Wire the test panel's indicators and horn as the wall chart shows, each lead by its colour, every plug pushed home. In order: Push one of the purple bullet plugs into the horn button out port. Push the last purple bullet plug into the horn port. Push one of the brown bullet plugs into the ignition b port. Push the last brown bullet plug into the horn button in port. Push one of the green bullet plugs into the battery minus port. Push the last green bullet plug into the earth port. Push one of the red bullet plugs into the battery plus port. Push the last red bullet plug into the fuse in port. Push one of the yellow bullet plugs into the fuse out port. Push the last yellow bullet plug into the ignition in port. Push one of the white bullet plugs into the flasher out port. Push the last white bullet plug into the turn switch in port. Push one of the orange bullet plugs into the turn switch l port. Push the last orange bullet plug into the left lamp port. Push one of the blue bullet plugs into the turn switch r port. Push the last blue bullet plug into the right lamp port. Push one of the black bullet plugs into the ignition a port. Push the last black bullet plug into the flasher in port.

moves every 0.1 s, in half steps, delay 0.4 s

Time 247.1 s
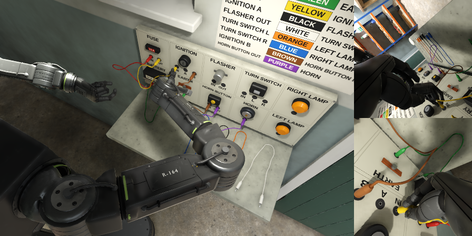C558 R489662403525502597468595506002t508529605i521539605m506547606r492536547l482535542e518625296 L436656379579524556449475582022t513478605i520444606m505443605r492466556l482467550e317632385

R500498500t506516495i499495498m499492496r500500501l500500501
R500498498t506507498i501505501m499499498r500500503l501499503
R500498498t505496499i501512501m500506499r500498507l501498506
Rt504492500i500512500m500508499r500499504l500499504
Rt504491499i499513499m500508499
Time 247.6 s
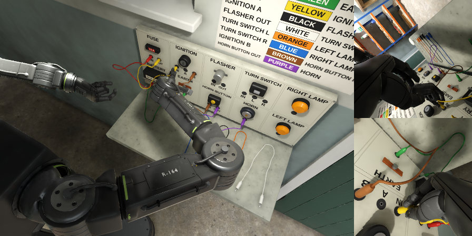C558 R489663403525502597468595506002t507530605i520540605m506547606r492536547l482535542e517625297 L436656379579524556449475582022t513478605i520444606m505443605r492466556l482467550e317632385

R498498496t502494500i499508499m500505500r500500502l500500501
R497498492t501498500i499504500m500502500
R495498490504502498500l500500501
R493498487508504495500i500499500r500500502l500500501
R491498485511508493500i500499500l500500501
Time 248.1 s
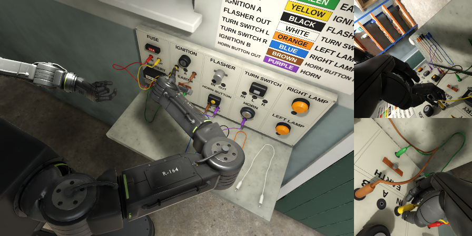C558 R489663403525502597468595506018t512524605i521553605m506555605r492535552l482534547e518625296 L436656380579524556449475582022t513478605i520444606m505443605r492466556l482467550e317632385

R493496487511508493500r500499501
R495494492510506495500t499501500l500500501
Rl501499501
R500498498504502500500
hold
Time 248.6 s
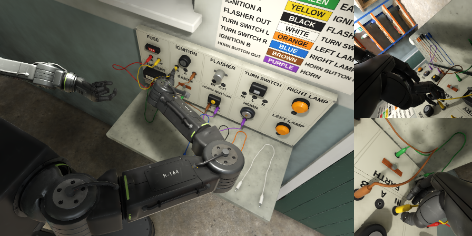C558 R488662402527499596470595510022t513522605i520556605m506557605r492535555l482533549e518627295 L436656380579524556449475582022t513478605i520444606m505443605r492466556l482467550e317632385

hold
hold
R500498502
R503498506t500503500i500498500m500497500
Rt500505500i500495500m500495500
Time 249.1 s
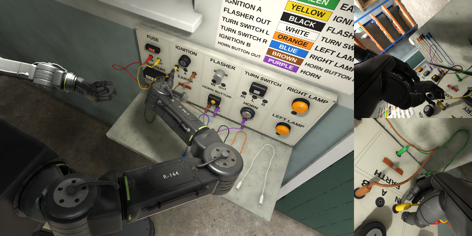C558 R488662401530494595473595515021t512523605i520556605m506557605r492534555l483533550e517629295 L436656380579524556449475582022t513478605i520444606m505443605r492466556l482467550e317632385

Rt500505500
Rt500505500i500495500m500495500
Rt500505500i500495500m500495500
Rt500505500i500495500m500495500
Rt500505500i500495500m500495500
Rt500502499i500499499m500499499
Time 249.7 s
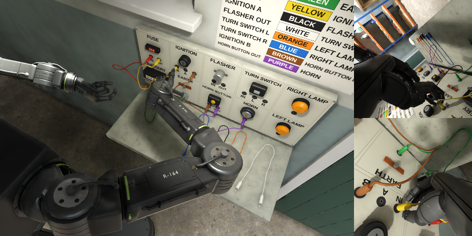C558 R489662402530494595473595515014t512527605i520552605m506553605r492534555l483533550e517629295 L436656380579524556449475582022t513478605i520444606m505443605r492466556l482467550e317632385

Rt501509497i499496498m499496498r500500499l500500499
Rt502516493i498494497m499493496r500500497l500500498
Rt502519492i498492497m499491495
Rm499490495l501500498
Rt501516493m500489494r500500498l501500498
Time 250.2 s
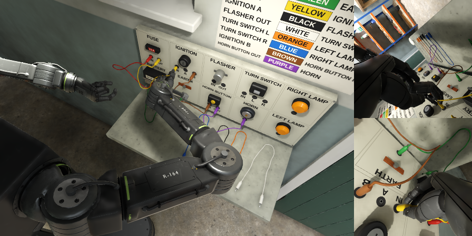C558 R489662402530494595473595515005t512531605i520547606m506548606r492534555l483533550e517629295 L436656380579524556449475582022t513478605i520444606m505443605r492466556l482467550e317632385

Rt501512495i499494498m500490495r500500498
Rt500509497i499495498m500491496r500500498l500500498
Rr500500498l500500498
Rr500500498
R502498502t500511496i499496499r500500498l500501498
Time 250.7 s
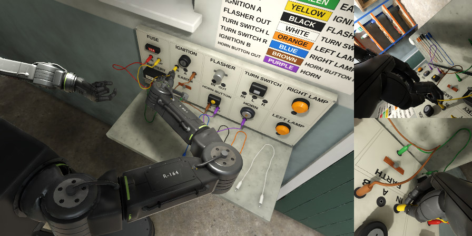C558 R489662402530494595473595515000t513534604i519546605m505549605r492533552l483533547e517629295 L436656380579524556449475582022t513478605i520444606m505443605r492466556l482467550e317632385

R505498506
R507498509r499501499
R509498513t500514494i499495498m500490495l500501499
R510500517t501516493
R510500519i499494497m499489494r500501499
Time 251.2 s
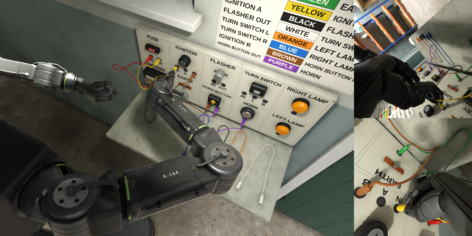C558 R489662402530494595473595515001t513533604i519545604m505548605r492533550l483533545e517629295 L436656380579524556449475582022t513478605i520444606m505443605r492466556l482467550e317632385

R512498521t503518493i499493497m499490495l500501500
R514498521t503517493r500501499
R510498517
hold
hold
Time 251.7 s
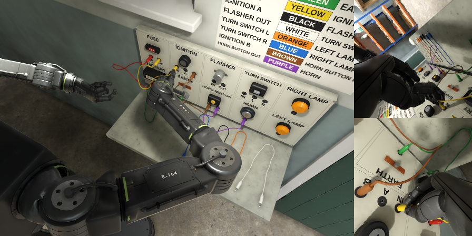C558 R489662403530494595473595515001t512534604i519545604m505549605r491534548l482534543e517629296 L435656379579524556449475582022t513478605i520444606m505443605r492466556l482467550e317632385

hold
R503498506r500501500
R498498496t502510496i499499499m500493497r500500501l500500501
R498498496t501497500i500506501m500501499r500499505l501498504
R498498496t500489501i501511501m500506500l500499504
R495498494t500487501i501511501m500507500l500499503
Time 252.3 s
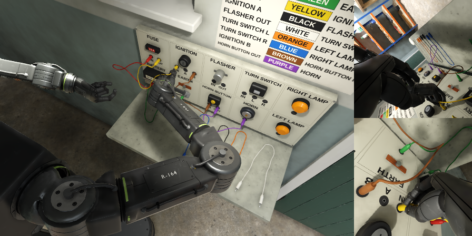C558 R490662404530494595472595515000t512535603i520544604m505550605r492535547l482535543e517629297 L435656379579524556449475582022t513478605i520444606m505443605r492466556l482467550e317632385

R493498487t500489501i500509501m501506501r500500502 L499500494
R489498467t500495500i499503500m500502500r500500502l500500501 L509506487500500500500
R485500447498500502500t500499500l500500501 L524516478498500500500
R487502427496508518500r500500502l500500501 L545532464494498505500
R488504417491514537500l500500501 L560546450489494509500
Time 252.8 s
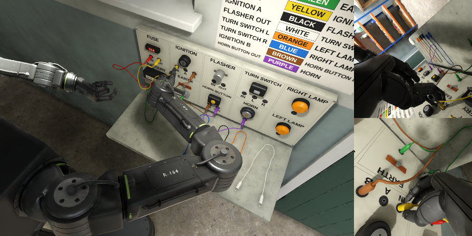C558 R489662403530494595473595515018t513524604i521555605m505556605r492534552l482534547e517629296 L436656380579524556449475582022t513478605i520444606m505443605r492466556l482467550e317632385

R493504424487522553500 L569550443481490514500
R496502438484524562500r500500501 L569550442475486516500
R500500452482526568500 L564546448470482521500
R502500460480526568500l501499501 L558542453466480523500
R503500462480526570500 L552540457462480526500
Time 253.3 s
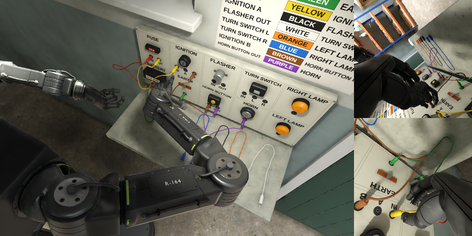C558 R487662391535501594462591514022t513522604i520556605m505557605r492534555l482534548e519629288 L443662374577529556449477583022t513478605i520444606m505443605r492466556l482467550e325640386

R505500463482526570500 L551538459462480526500
R507500463482528570500 L549536461462480528500
R510500461482528568500 L547536464462480528500
R512502461480526568500 L543536468462480528500
R512504461482526568500 L541534470462480526500
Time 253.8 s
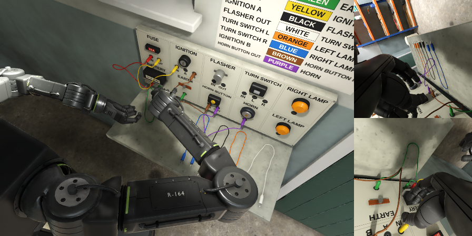C558 R488664381544529585429569513022t513522604i520556605m505557605r492534555l482533550e521627279 L455672365565550557441486580022t513478605i520444606m505443605r492466556l482467550e345654384

R514504461482526568500 L540534472462480526500
R516506460482528568500 L538532472460480526500
R518506458482526568500 L534532475460480526500
R520508458482526568500 L532532477460478526500
R520508458482526568500 L530532481462478528500
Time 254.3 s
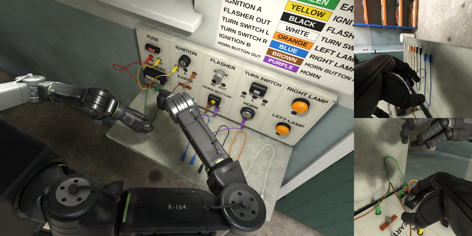C558 R490666372535564569406525524022t513522604i520556605m505557605r492534556l482533550e522624270 L466682357543578546431496572022t513478605i520444606m505443605r492466556l482467550e363659380

R522510458482528568500 L529534483462478528500
R524512454482528568500 L527534484462480528500
R527514447482526568500 L525536484462480526500
R533518439484524562500 L523544484466482521500
R536520434487520553500 L521550484473484516500
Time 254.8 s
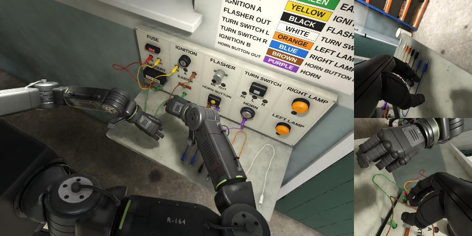C558 R494668364513582556409487540022t513522604i520556605m505557605r492534556l482533550e522623260 L472689352522594527422500562022t513478605i520444606m505443605r492466556l482467550e375661375

R533520441491514537500 L515548489483490510500
R526514451494508521500 L509538493
R515508470 L502524496
R505504486
R500500496500500500500
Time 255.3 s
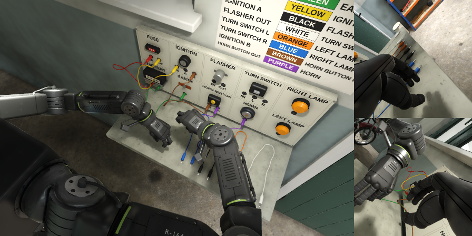C558 R500673350480587545435454560022t513522604i520556605m505557605r492534556l482533550e520622249 L478699348501600502413500550022t513478605i520444606m505443605r492466556l482467550e384663370

hold
L498498500
hold
hold
hold
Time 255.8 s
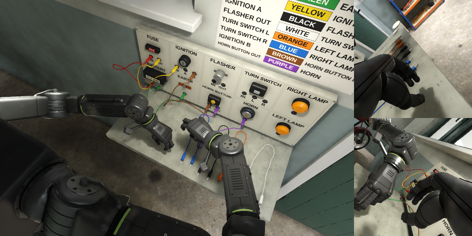C558 R503674346476586544439451562022t513522604i520556605m505557605r492534556l482533550e519621246 L479703347500600500413500549022t513478605i520444606m505443605r492466556l482467550e386664367

R494498501 L496498500
hold
hold
L498498500
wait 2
B500498500
B500493500
